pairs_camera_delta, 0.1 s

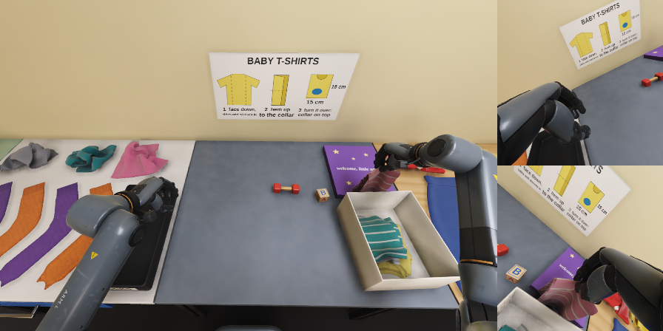R 437 9 702, 1 62 79, -5 -79 62, 0, tips 16 45 120, 25 59 124, 6 60 124, -13 54 121. L -227 103 623, 26 50 83, 0 86 -52, 24, tips 17 -27 123, 25 -67 125, 6 -67 124, -14 -67 121. Base. Head 0 49. Camera 748, 0 -66 -75

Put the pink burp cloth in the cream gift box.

R: position x=+0 y=+23 z=-7 rotation rx=+1.0 ry=-0.2 rz=+0.2 thumb thumb_x=+5 thumb_y=+22 thumb_z=-12 index index_x=-1 index_y=-16 index_z=-7 middle middle_x=+0 middle_y=-10 middle_z=-5 ring ring_x=+0 ring_y=+0 ring_z=+0 | L: position x=+0 y=+0 z=+0 grip=+1 thumb thumb_x=+0 thumb_y=+0 thumb_z=+0 index index_x=+0 index_y=-1 index_z=-1 middle middle_x=+0 middle_y=+0 middle_z=+0 ring ring_x=+0 ring_y=+0 ring_z=+0 | base forward=+0 left=+0 turn_left=+0.0 | head pan=-0.1 tilt=+0.0
